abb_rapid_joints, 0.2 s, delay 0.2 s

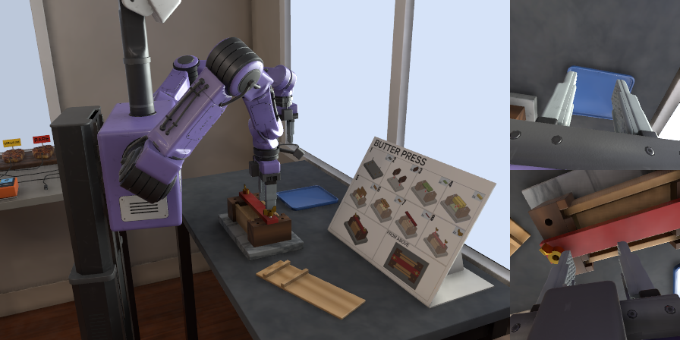R joints 143 9 51 118 119 60 50, 360 -15 122, 0 0 -100, -11 99 0, 54. L joints 146 63 36 103 -37 -101 -17, 479 361 182, 0 0 -100, 97 23 0, 44. Torso joints 728. Base. Camera 163 -1246 651, 13 93 -33, 99 -14 -3
T_ROB_R: MoveAbsJ [142.6,9.5,50.5,118.3,119.1,60.5,50.5], vmax, fine, tool0;
T_ROB_R: g_MoveTo 53.7;
T_ROB_L: MoveAbsJ [146.1,62.6,36.3,103.5,-36.9,-101.3,-17.1], vmax, fine, tool0;
T_ROB_L: g_MoveTo 44.0;
Set_torso [727.8];
Set_base [0.0,0.0,0.0];

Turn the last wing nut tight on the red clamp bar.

T_ROB_R: MoveAbsJ [143.9,13.2,46.9,120.4,118.4,59.6,47.3], vmax, fine, tool0;
T_ROB_R: g_MoveTo 53.8;
T_ROB_L: MoveAbsJ [146.0,62.5,36.3,103.5,-36.9,-101.2,-17.1], vmax, fine, tool0;
Set_base [0.1,0.0,0.0];
